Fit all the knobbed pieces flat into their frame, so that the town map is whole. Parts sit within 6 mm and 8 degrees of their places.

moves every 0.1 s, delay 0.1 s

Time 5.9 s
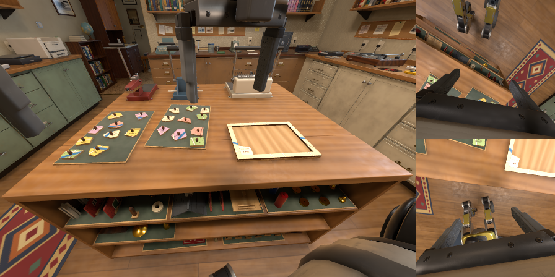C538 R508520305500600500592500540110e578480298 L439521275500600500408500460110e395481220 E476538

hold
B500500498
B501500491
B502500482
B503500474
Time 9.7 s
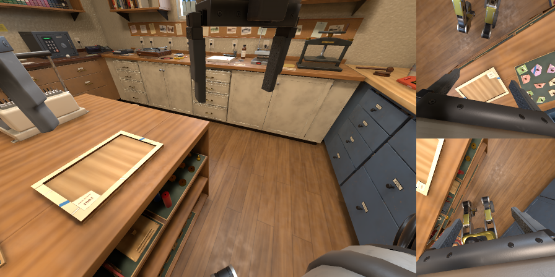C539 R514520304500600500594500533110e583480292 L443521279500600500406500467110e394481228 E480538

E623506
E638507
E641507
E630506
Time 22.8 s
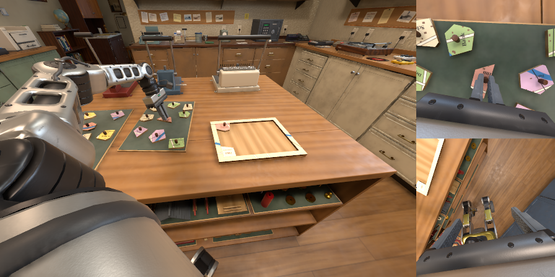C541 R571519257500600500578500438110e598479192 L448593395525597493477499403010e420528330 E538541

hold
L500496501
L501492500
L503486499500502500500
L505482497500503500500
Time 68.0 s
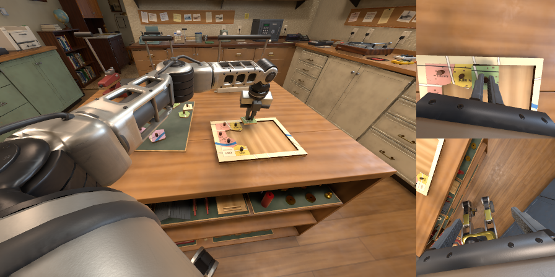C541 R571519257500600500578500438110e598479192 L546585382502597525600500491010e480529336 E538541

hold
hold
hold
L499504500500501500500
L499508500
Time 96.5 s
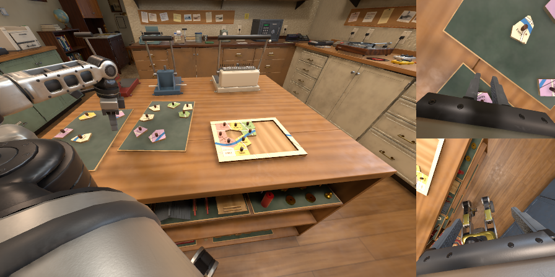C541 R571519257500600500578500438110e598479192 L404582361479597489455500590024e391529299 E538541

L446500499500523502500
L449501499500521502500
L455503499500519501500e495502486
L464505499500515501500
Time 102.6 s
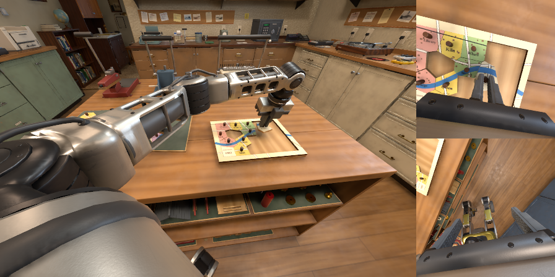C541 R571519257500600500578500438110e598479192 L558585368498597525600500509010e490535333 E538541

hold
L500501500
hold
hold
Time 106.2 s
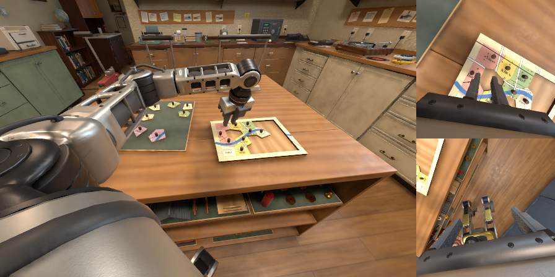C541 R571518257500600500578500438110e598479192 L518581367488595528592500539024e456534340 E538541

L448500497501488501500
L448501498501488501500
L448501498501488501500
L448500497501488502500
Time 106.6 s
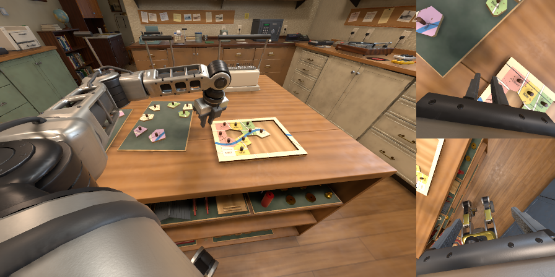C541 R571518257500600500578500438110e598479192 L495582366483595528583499555024e436535337 E538541

L448500497501488502500
L449500498500488501500
L449500498500488501500
L449499497501488502500
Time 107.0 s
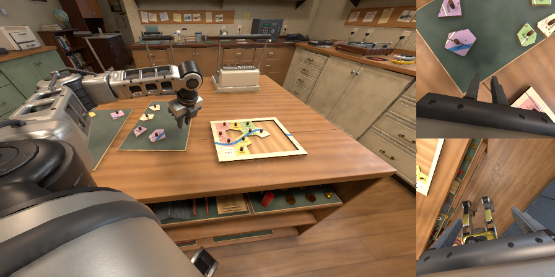C541 R571518257500600500578500438110e598479192 L472582365476594525572500570024e419534329 E538541

L451501497501489502500
L457504498501490501500
L466506498501492501500
L475507499500494501500
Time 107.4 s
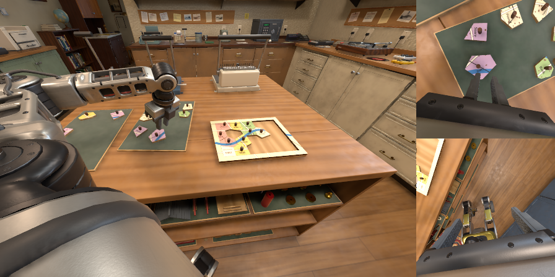C541 R571518257500600500578500438110e598479192 L452583364471593522559499581024e405532318 E538541

L484507499500496501500
L491505500
L496503500
L499502500
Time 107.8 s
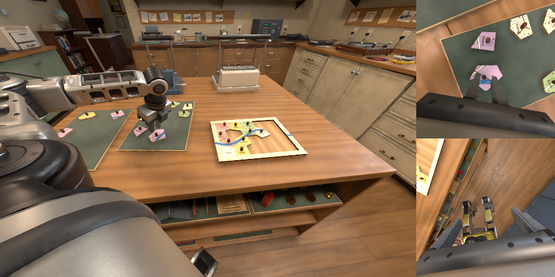C541 R571518257500600500578500438110e598479192 L446585363469593521555500583024e401531314 E538541

L500502500
hold
hold
hold
L500505500
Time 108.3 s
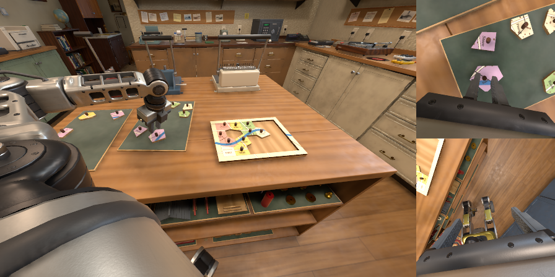C541 R571518257500600500578500438110e598479192 L445586363469593521555500583024e401531314 E538541

L500511499
L500514500
L500513500
L500510500
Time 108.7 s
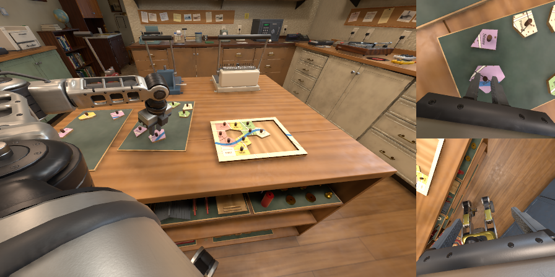C541 R571518257500600500578500438110e598479192 L445590363469593521556500583024e401531314 E538541

L500506500
hold
L500501500
L500500500500500500476
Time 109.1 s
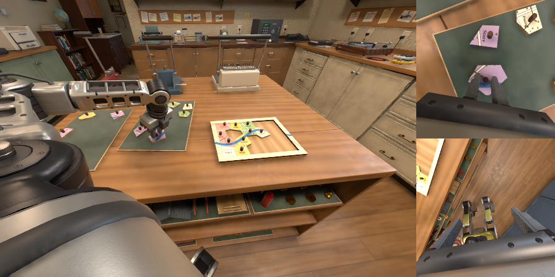C541 R571518257500600500578500438110e598479192 L445593363469593521556500583024e402532314 E538541

hold
hold
hold
hold
L500496500
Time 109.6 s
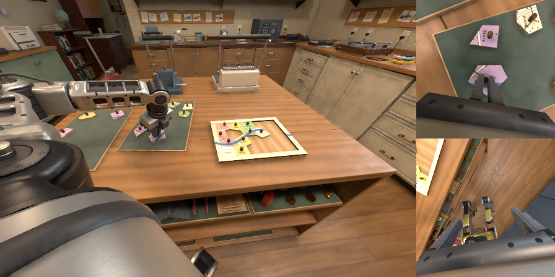C541 R571518257500600500578500438110e598479192 L445593363469593521556500583010e402532314 E538541

L500492500
L502486500
L506481501500502500500
L515481502499506500500
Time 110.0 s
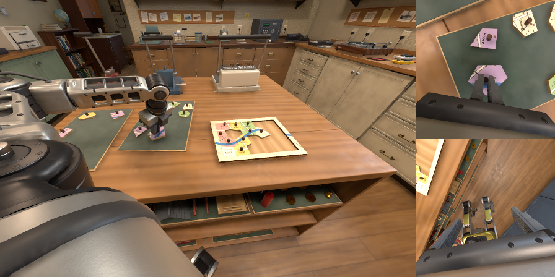C541 R571518257500600500578500438110e598479192 L446588363469593521556500583010e401531314 E538541

L524483502499509500500
L534487504500512500500
L542491505500515500500e523502522
L546495505500516500500e525500523
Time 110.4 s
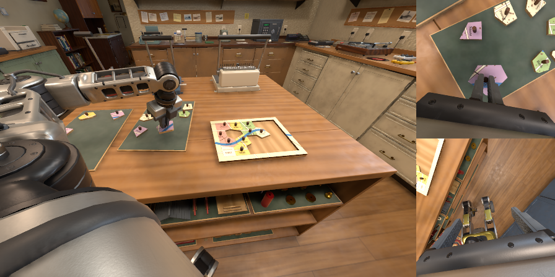C541 R571518257500600500578500438110e598479192 L458581365473593525568500573010e406532319 E538541

L547498505501517500500
L547500505501518500500
L548501505500518500500
L548500505500517499500
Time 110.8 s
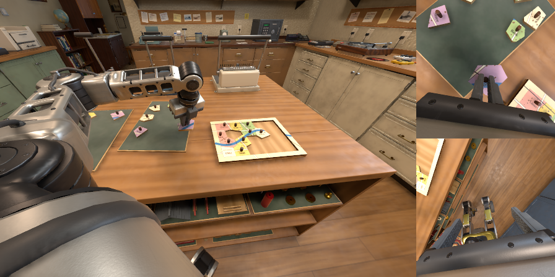C541 R571519257500600500578500438110e598479192 L479581367480593532585501553010e419534329 E538541

L548500504500517499500
L548500504500517500500
L548500505500518500500
L548500505500518500500
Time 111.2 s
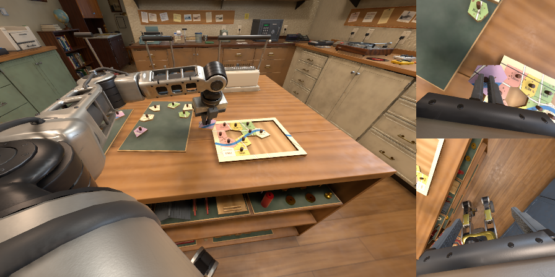C541 R571519257500600500578500438110e598479192 L501581369489593535596501528010e434535336 E538541

L547500504500517499500e534496508
L548500503500517499500e534496506
L548499504501517499500
L548499504501518499500
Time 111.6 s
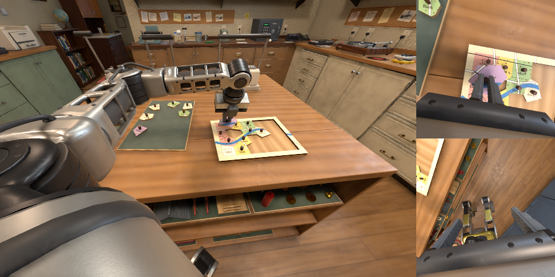C541 R571518257500600500578500438110e598479192 L522580370499593537600501502010e449533340 E538541

L548500504500518500500
L548500503500517500500
L548500503500517499500
L547499504500517499500
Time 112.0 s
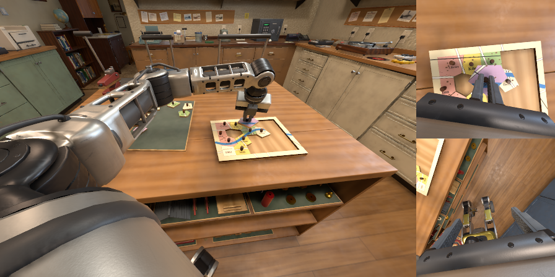C541 R571518257500600500578500438110e598479192 L543580372509593536597501475010e466534340 E538541

L546500503501517500500
L543502503501516500500
L537504503500513499500
L527505502500510499500
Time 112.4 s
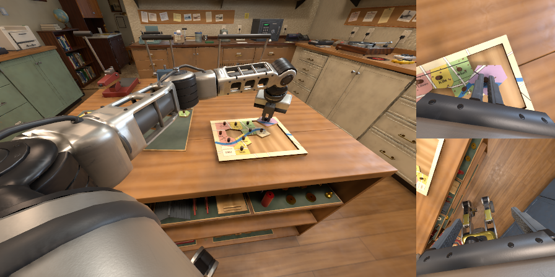C541 R571518257500600500578500438110e598479192 L563580373517593533588501452010e483534336 E538541

L518506501500507499500
L511506501500504500500
L505506501500502500500
L502505500
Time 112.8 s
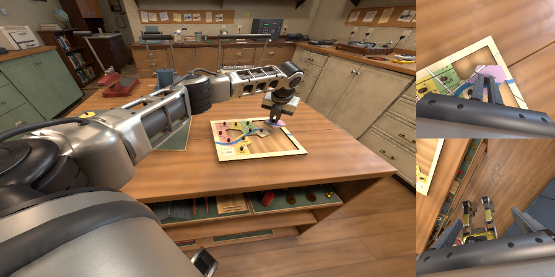C541 R571518257500600500578500438110e598479192 L571583374521593531583500444010e491535332 E538541

L500504500
hold
hold
hold
L500504501
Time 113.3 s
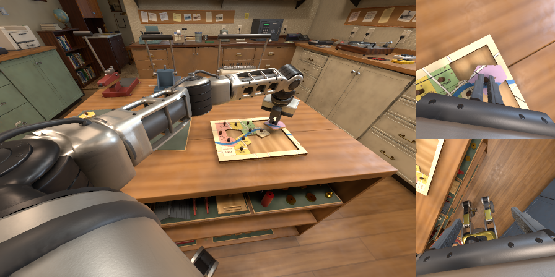C541 R571518257500600500578500438110e598479192 L571584374521593531583500444010e491536332 E538541

L500508501
L500510500
L500510500
L500510500
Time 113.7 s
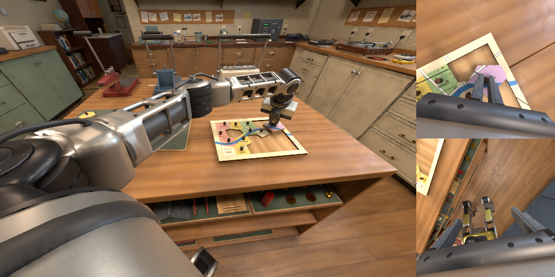C541 R571518257500600500578500438110e598479192 L571588374521593531583500444010e492537332 E538541

L500508500501500499500
L500505500
L500504500500500500500
L501503500
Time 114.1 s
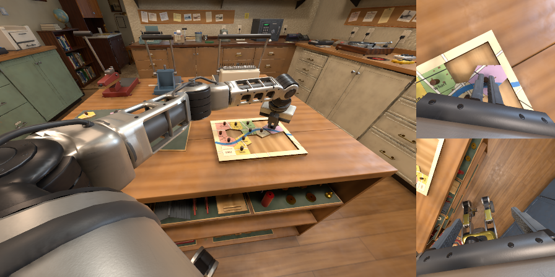C541 R571518257500600500578500438110e598479192 L571591374522592532583500444010e491539332 E538541

L501502499
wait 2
L500501500
hold
L500501500500500500514
hold
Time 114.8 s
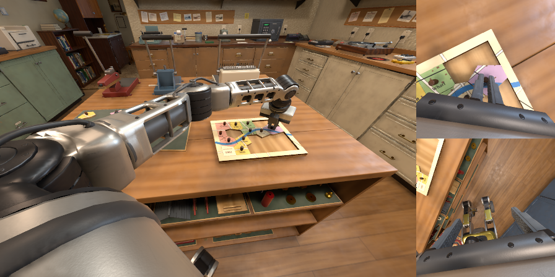C541 R571518257500600500578500438110e598479192 L571591374522592531583500444010e491539332 E538541

hold
hold
L500499500
L500495500
L499490500
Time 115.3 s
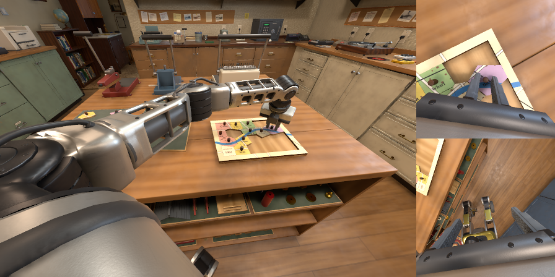C541 R571518257500600500578500438110e598479192 L571592374521593531583500444024e491540331 E538541

L498485499
L495481496499500501500
L488479491498500502500
L480481485497500502540
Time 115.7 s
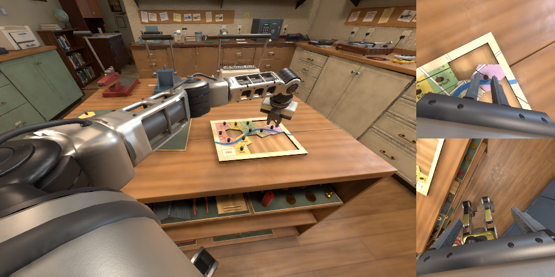C541 R571518257500600500578500438110e598479192 L570585373521593531583500444024e490537332 E538541

L470489478495500503540
L464496473494500504540
L461498470494500504540e465497510
L459495468493500504528
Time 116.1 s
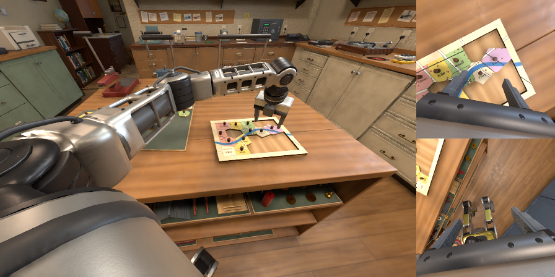C541 R571518257500600500578500438110e598479192 L558580364517595525583500444081e478535337 E538541

L458488468493500505500
L458482468493500505500
L459478468493500505500
L459478468493500505500
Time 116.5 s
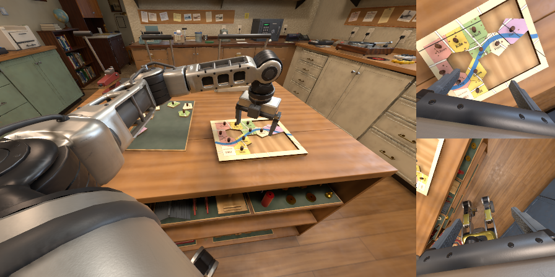C541 R571518257500600500578500438110e598479192 L540575350511598516582500443109e462533340 E538541

L458478469493500505500
Re500500501 L459479469493500505500e472490498
L463485471493500504500
L468491476494500504500e477492496
